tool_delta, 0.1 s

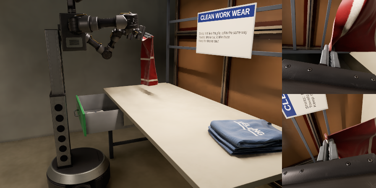R 80 -5 1973, 87 31 38, -28 95 -13, 5. L -5 -3 2197, 91 32 26, -31 95 -9, 3. Base. Camera 1340, 0 24 97, 100 1 0

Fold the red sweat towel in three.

R500500500500500500495 L500500499500499500502 B500500500
